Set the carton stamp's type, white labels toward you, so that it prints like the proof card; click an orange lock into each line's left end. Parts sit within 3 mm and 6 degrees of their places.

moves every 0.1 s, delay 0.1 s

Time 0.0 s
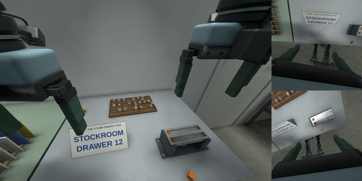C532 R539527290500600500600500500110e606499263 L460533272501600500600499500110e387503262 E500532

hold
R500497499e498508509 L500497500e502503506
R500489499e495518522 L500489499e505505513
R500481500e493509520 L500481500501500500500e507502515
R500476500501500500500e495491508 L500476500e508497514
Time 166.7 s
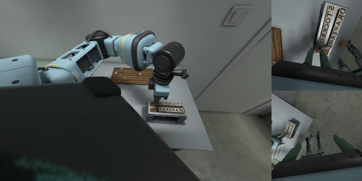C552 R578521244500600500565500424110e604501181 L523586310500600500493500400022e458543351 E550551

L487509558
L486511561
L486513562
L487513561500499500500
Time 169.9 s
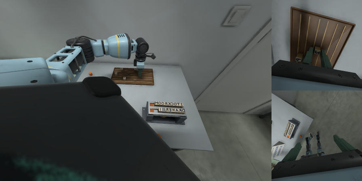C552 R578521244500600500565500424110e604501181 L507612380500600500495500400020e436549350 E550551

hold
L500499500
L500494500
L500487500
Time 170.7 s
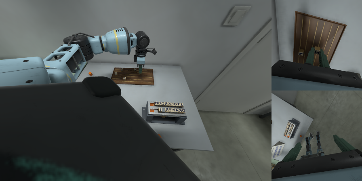C552 R578521244500600500565500424110e604501181 L507602378500600500495500400017e435547350 E550551

L509478448500501500500
L510482441
L511484438
L511485437e513496502
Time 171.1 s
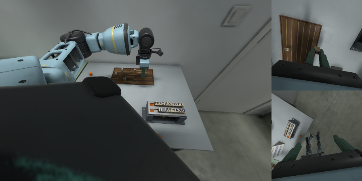C552 R578521244500600500565500424110e604501181 L512593355500600501494501400017e434544350 E550551

L511486437e518495503
L511486437
L511487437
L512486437499501500500
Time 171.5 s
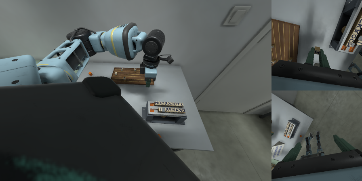C552 R578521244500600500565500424110e604501181 L516586328500600501494501400017e441542351 E550551

L511490439
L511493443e543495497
L508502455
L506511469
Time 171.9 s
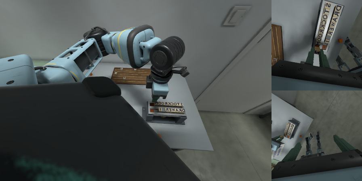C552 R578521244500600500565500424110e604501181 L521582303500600501493501400017e459541351 E550551

L503516484
L501515495
L500511500
L500507500
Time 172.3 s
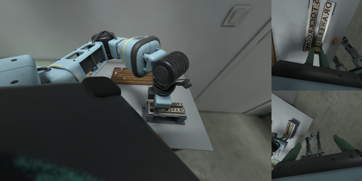C552 R578521244500600500565500424110e604501181 L522589297500600500494500400017e466543349 E550551

hold
L500501500
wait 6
L500501500
L500503500
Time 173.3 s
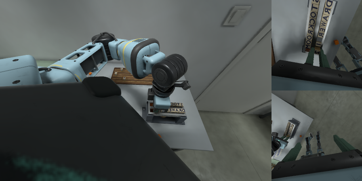C552 R578521244500600500565500424110e604501181 L522590297500600500494500400017e465545349 E550551

L500505500
L500505500
L502505500
L503505500
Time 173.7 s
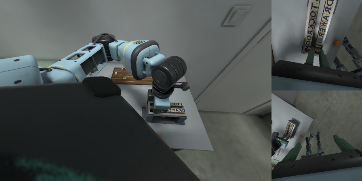C552 R578521244500600500565500424110e604501181 L522591297500600500494500400017e465546349 E550551

L503506500
L502504500
L501502500
hold
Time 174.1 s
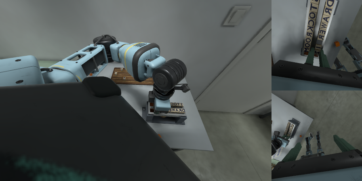C552 R578521244500600500565500424110e604501181 L523594297500600500494500400017e466547349 E550551

hold
L500500500500500500510
L500500500500500500505
L500499500
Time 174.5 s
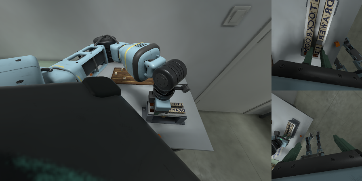C552 R578521244500600500565500424110e604501181 L523594297500600500494500400026e466547349 E550551

L500493500
L500486499500499500500
L502483491500495500500
L504485481500490500500
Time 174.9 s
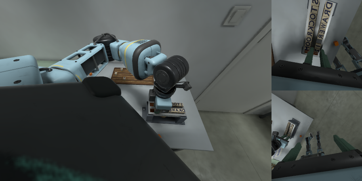C552 R578521244500600500565500424110e604501181 L523590297500600500495500400022e467545349 E550551

L506497466500479500500
L507511455500468500500e542504484
L507520456500467500500
L506523464500471500500
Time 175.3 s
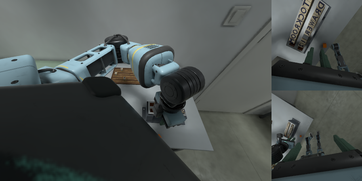C552 R578521244500600500565500424110e604501181 L526590281500600500530500405022e480545345 E550551

L504522476499480500500
L502517487499490500500
L501512494
L500508498
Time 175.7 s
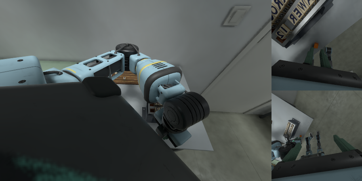C552 R578521244500600500565500424110e604501181 L528599272500600500552500415022e489551339 E550551

hold
L500501500
hold
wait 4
L498506501500500500522
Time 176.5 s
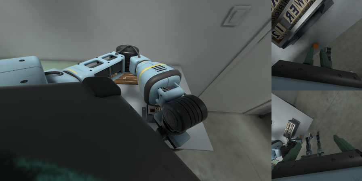C552 R578521244500600500565500424110e604501181 L528601271500600500552500415022e490552339 E550551

L497512501
L496520500500499500500
L497525500
L498522501
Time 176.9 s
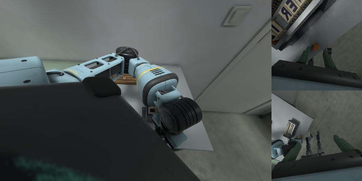C552 R578521244500600500565500424110e604501181 L527605272500600500552500415044e488555339 E550551

L499515500
L500507500
hold
hold
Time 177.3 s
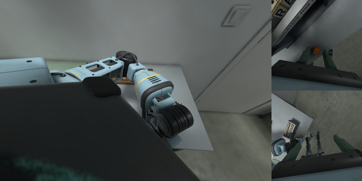C552 R578521244500600500565500424110e604501181 L526612272500600500553500415044e487559338 E550551

L500500500
L500500500500500500460
L500500500500500500460
L500500500500500500460
hold
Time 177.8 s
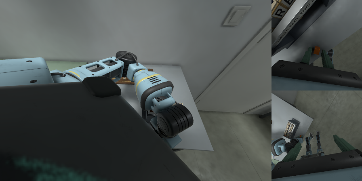C552 R578521244500600500565500424110e604501181 L526613272500600500553500415026e487559338 E550551

hold
hold
L500499500
L500493500
L500485500e503488502
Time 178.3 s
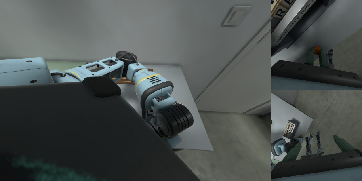C552 R578521244500600500565500424110e604501181 L526612272500600500553500415017e487559338 E550551

L500472502500502500500
L499459507500506500500
L496450520500515500500
L493447533500524500500
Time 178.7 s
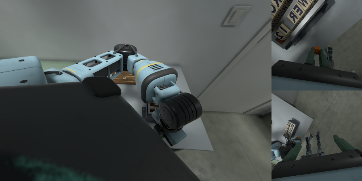C552 R578521244500600500565500424110e604501181 L526598274500600500547500412017e487552340 E550551

L490456546500528500500
L488468554501529501500
L489485553501525501500
L492500543500518500500
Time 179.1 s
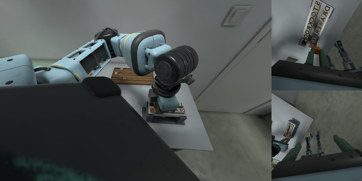C552 R578521244500600500565500424110e604501181 L521581294500600500508500400017e471541348 E550551

L495509528500511500500
L497512515501505500500
L499511506
L500509502
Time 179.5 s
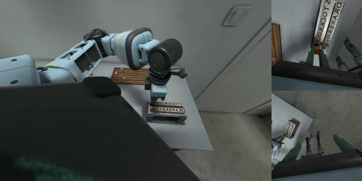C552 R578521244500600500565500424110e604501181 L519584305500600500494500400017e458542351 E550551

hold
hold
hold
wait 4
L500504499
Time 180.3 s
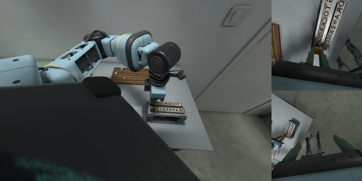C552 R578521244500600500565500424110e604501181 L519586305500600500494500400017e457544351 E550551

L501508499
L501509499
L501507500
L501505500
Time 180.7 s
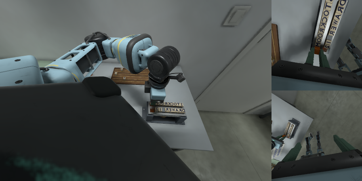C552 R578521244500600500565500424110e604501181 L520589305500600500494500400017e458545350 E550551

hold
L500500500
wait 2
L500501500
L500503500
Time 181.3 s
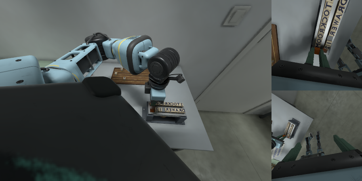C552 R578521244500600500565500424110e604501181 L520590305500600500494500400017e458546350 E550551

L500504500
L500504500
L500505500
L500505500
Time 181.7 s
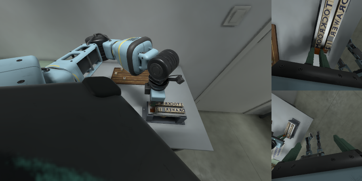C552 R578521244500600500565500424110e604501181 L520591305500600500494500400017e458546350 E550551

hold
hold
hold
L500502500e500497500
L500505500
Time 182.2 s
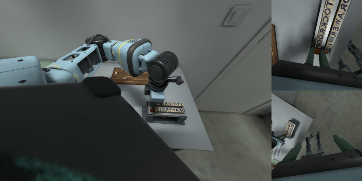C552 R578521244500600500565500424110e604501181 L520592305500600500494500400017e457547350 E550551

L500506500
L500507500
L500509500
L500511500
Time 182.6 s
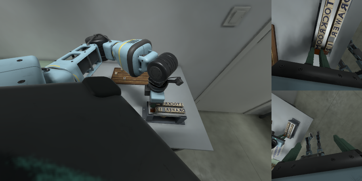C552 R578521244500600500565500424110e604501181 L520593305501600501494501400017e458547351 E550551

L500511500499501501500
hold
hold
L501505500
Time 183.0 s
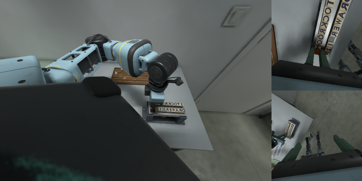C552 R578521244500600500565500424110e604501181 L520594306500600500494500400017e458547351 E550551

L500500500
L500499500
hold
hold
L500499499500500500510
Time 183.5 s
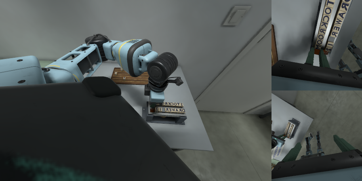C552 R578521244500600500565500424110e604501181 L520593305500600500494500400017e457547350 E550551

L500499499500500500505
hold
hold
L500497501
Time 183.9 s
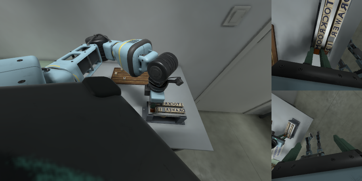C552 R578521244500600500565500424110e604501181 L520593305500600500494500400022e457547350 E550551

L501490501
L501480500
L500470500
L496468503
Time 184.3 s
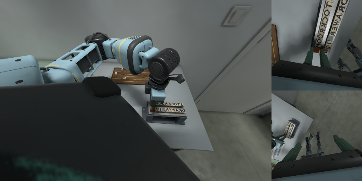C552 R578521244500600500565500424110e604501181 L520589305500600500494500400022e458545350 E550551

L489473508500501500500
L476484517500503500500
L462495527500506500500
L452503534500509500500e430498496
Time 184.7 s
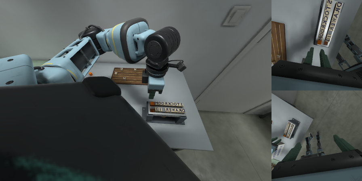C552 R578521244500600500565500424110e604501181 L515577309500600500492500400022e452539351 E550551

L447508536500511501500e422497489
L446510537500512501500
L446511538500512500500
L446510539500513500500
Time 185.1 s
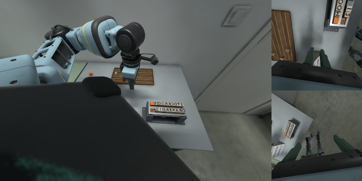C552 R578521244500600500565500424110e604501181 L493580325500600500477500403022e420539347 E550551

L446510539500513500500
L446510539500513500500
L446510539501513501500
L446510539501513501500e466493465
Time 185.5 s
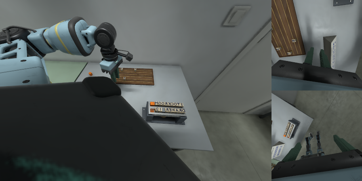C552 R578521244500600500565500424110e604501181 L469584342501600499459500409022e392535330 E550551

L446510539500513500500e474496469
L446510539500513500500e479495473
L446511539500513500500e485495479
L447510539501512500500e490498485
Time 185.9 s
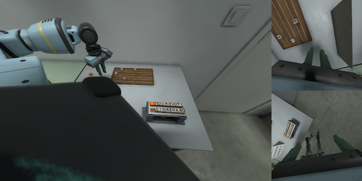C552 R578521244500600500565500424110e604501181 L445589358500600499443500418022e380532317 E550551

L448511539501512500500
L453512535501510500500
L462514528500507501500
L475514519500504501500
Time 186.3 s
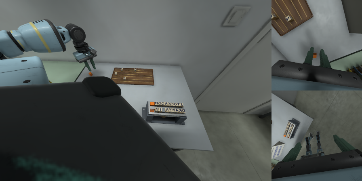C552 R578521244500600500565500424110e604501181 L423594375501600500430500429022e377531312 E550551

L486513512
L493511506501501500500
L498509503
L500506501
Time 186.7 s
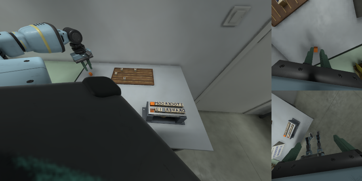C552 R578521244500600500565500424110e604501181 L414599380500600500427500431022e378531313 E550551

L501502500
hold
hold
hold
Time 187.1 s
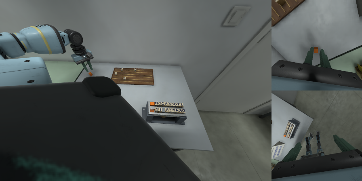C552 R578521244500600500565500424110e604501181 L414601381500600500427500432022e378531314 E550551

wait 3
L496504504500496500522
L492510507500491500500
L490518509500485500500
L490524510500482500500e505507508
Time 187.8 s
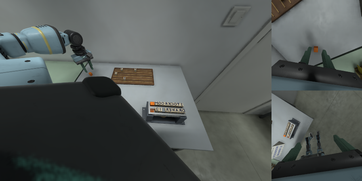C552 R578521244500600500565500424110e604501181 L413603382500600500431500427043e378531314 E550551

L493523507500488500500
L498517502
L500508499
L500502500500500500500
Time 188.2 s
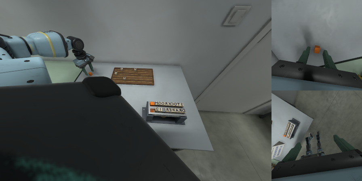C552 R578521244500600500565500424110e604501181 L410611385500600500445500417044e380533317 E550551

hold
hold
L500500500500500500460
L500500499500500500460
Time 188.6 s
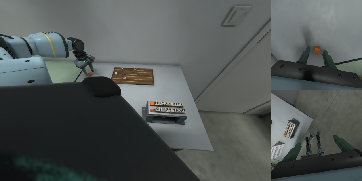C552 R578521244500600500565500424110e604501181 L410612385500600500445500417044e380533317 E550551

L500500499500500500463
L500500500
hold
hold
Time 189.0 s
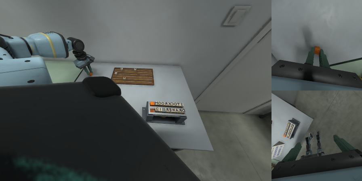C552 R578521244500600500565500424110e604501181 L410612385500600500445500417017e380533317 E550551

L500499500
L500493500
L500485500
L503475498
L508469494
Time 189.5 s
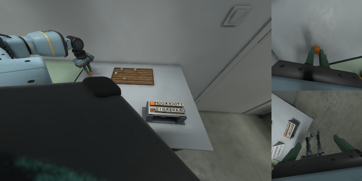C552 R578521244500600500565500424110e604501181 L410609385500600500445500417017e380532316 E550551

L522468482500498500500
L536472470500495500500e495498492
L546477462500494500500e497500495
L551481459499493500500e499500499
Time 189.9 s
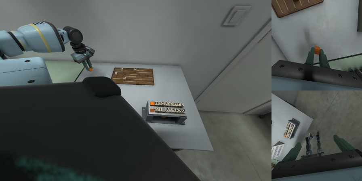C552 R578521244500600500565500424110e604501181 L419596377500600500448500415017e377531312 E550551

L553484457499492500500e504500506
L553485457499492500500e508503512
L553485456499492500500e512504518
L554486457499492499500e517505524
